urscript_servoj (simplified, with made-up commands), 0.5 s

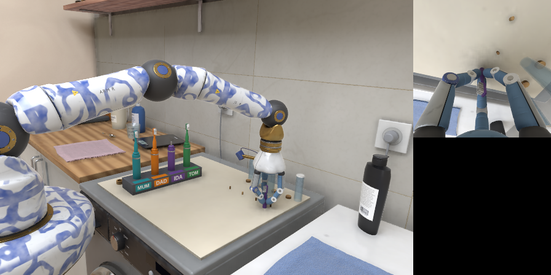R joints -1 71 -39 49 39 70 -15, 669 -151 38, -1 1 -100, 97 -25 -1, 5, tips 0 -10 145, 9 5 146, -9 5 146. Torso joints 586. Base. Camera -27 -634 441, 66 70 -26, 73 -68 3
servoj([-0.0124, 1.2477, -0.6745, 0.8563, 0.6875, 1.2252, -0.2684])
rq_move(246)
set_thumb([0.000, -0.010, 0.145])
set_index([0.009, 0.005, 0.146])
set_middle([-0.009, 0.005, 0.146])
set_torso([0.586])
set_base([0.000, 0.000, 0.0000])

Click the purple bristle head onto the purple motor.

servoj([-0.0432, 1.1849, -0.6721, 0.9021, 0.6607, 1.2426, -0.3153])
rq_move(187)
set_thumb([0.000, 0.018, 0.125])
set_index([-0.027, -0.016, 0.111])
set_middle([0.027, -0.015, 0.111])
set_base([0.000, 0.000, 0.0002])
